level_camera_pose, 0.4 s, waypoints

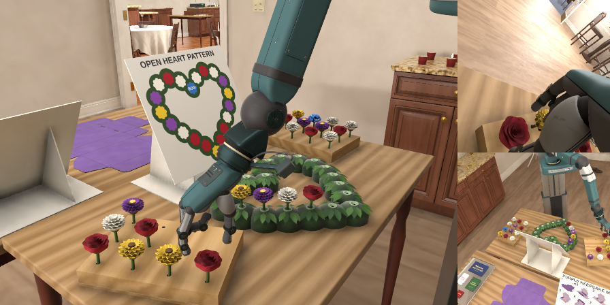R -41 388 553, 0 100 0, -90 0 -43, 39, tips 15 10 125, 15 83 126, 7 43 74. Camera 506, 0 38 93, 100 1 0
R490597388500600500410500457039t500500500i500500500m500500500

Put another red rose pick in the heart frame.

R490604388500600500410500457031t500504500i500493500
